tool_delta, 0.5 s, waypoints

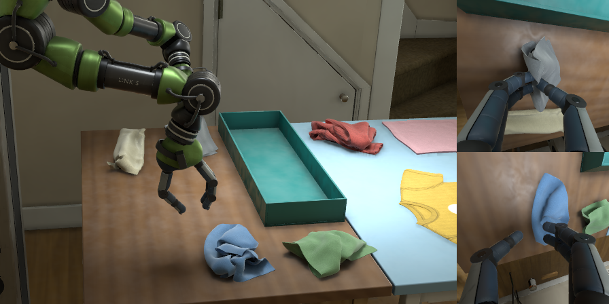R -48 665 1284, 24 97 5, 95 -25 18, 32, tips 0 -25 145, 12 24 147, -12 24 147. L -88 704 1867, 16 97 -19, 14 -22 -97, 0, tips 0 12 144, 12 -3 146, -12 -4 146. Base. Camera 788, 1 39 92, 100 -4 0

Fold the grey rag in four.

R500500500500500500501t500500500i500501500m500500500 L492463520497497500500t500490495i500509496m500508497 B500500500
